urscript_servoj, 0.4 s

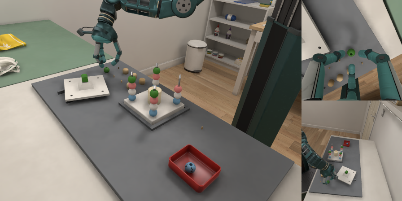R joints 6 37 60 37 -81 111, 606 15 63, 0 0 -100, -46 -89 0, 39, tips 0 -28 153, 24 14 153, -24 14 152. Torso joints 717. Base. Camera 425 835 429, -1 -83 -56, -100 -2 5
servoj([0.0962, 0.6389, 1.0478, 0.6490, -1.4187, 1.9395])
rq_move(188)
set_thumb([0.000, -0.028, 0.153])
set_index([0.024, 0.014, 0.153])
set_middle([-0.024, 0.014, 0.152])
set_torso([0.717])
set_base([0.000, 0.000, 0.0000])

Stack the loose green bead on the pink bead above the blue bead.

servoj([0.0914, 0.6369, 1.0057, 0.6503, -1.3754, 1.9234])
set_thumb([0.000, -0.028, 0.152])
set_middle([-0.023, 0.014, 0.152])
set_base([0.000, 0.000, 0.0001])
